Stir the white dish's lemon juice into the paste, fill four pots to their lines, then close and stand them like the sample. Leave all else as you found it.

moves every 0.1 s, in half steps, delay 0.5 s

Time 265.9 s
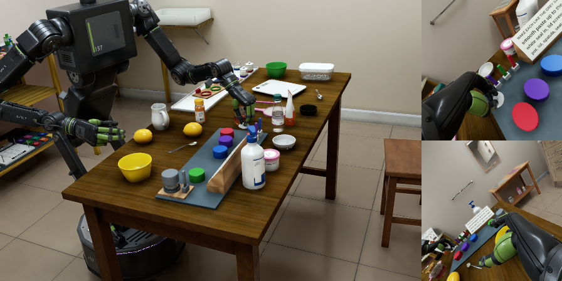C527 R409653582588526539541500409084t515497625i524595627m507596626r490540566l479539560e286626607 L520676627501600492423506563002t515463623i524443625m506450624r490457556l478459551e458649707

Ri500504498 L500474611502482501500t503490497m500502499
Ri500504498 L501490623501480503500m500502500
Ri500504498 L503496627499480502500i499509497
Ri500505498 L503498627500482500500
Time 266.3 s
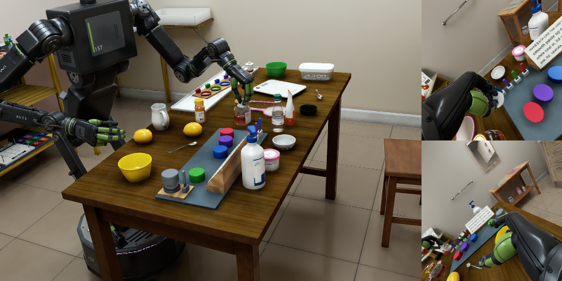C527 R409653582588526540541500409083t515497625i523595627m507596626r490540566l479539560e286626607 L520657633502600492418507558002t515463623i524443625m506450624r490457556l478459551e462647708

Ri500505498 L503496627502482501500
Ri501505498 L503496627502482501500
Ri501504498 L501498626502480501500t502490497i497510496
Ri501504498 L502498624502480501500
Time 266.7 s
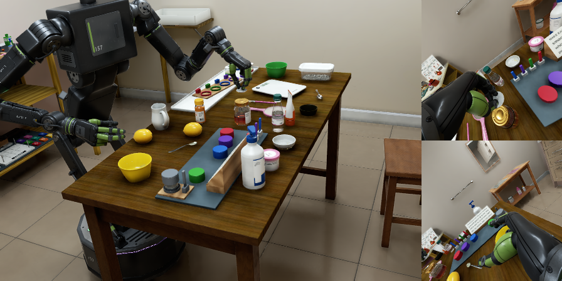C527 R409653582588526540541500409083t515497625i523595627m507596626r490540566l479539560e286626607 L520650659503600492411506544002t516463623i523443625m507450624r490457556l478459551e461649721

Ri500504498 L504496625502482501500
Ri500504498 L504496625500482500500
Ri500504498 L501496626500480500500t503492498i498509497m500499500
Ri500504498 L501496623502480501500t503493498
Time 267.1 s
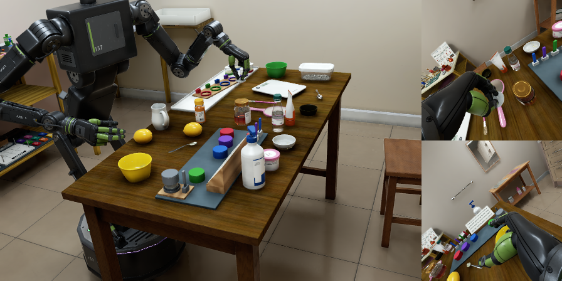C527 R409653582588526540541500409084t515497625i524595627m507596626r490540566l479539560e286626607 L521650686504600493405506532001t516463623i525443625m506451624r490457556l478459551e455650738

Ri500504498 L502496624502480501500i498508497
Ri501504498 L504498625500480500500t502492498i498509497
Ri501504498 L504498625500478500500t502493498m500499501
Ri501505498 L503496622503478499500t502492498
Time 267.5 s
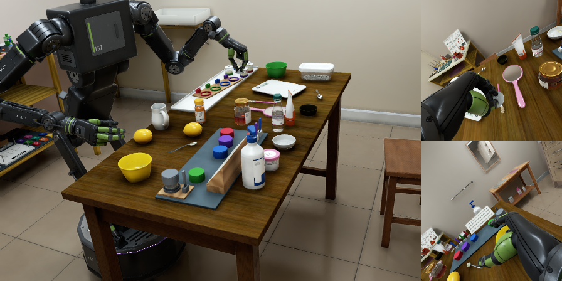C527 R409653582588526539541500409083t515497625i523595627m507596626r490540566l479539560e286626607 L521649713505600493402506518001t515463623i524443625m506451624r490457556l478459551e446650752

Ri500505498 L502496624503476499500t502491497i498510496m500501500
Ri500505498 L502496624502476501500t503489496i498511496
Ri500504498 L503496622502476501500
Ri500504498 L503500622502476501500
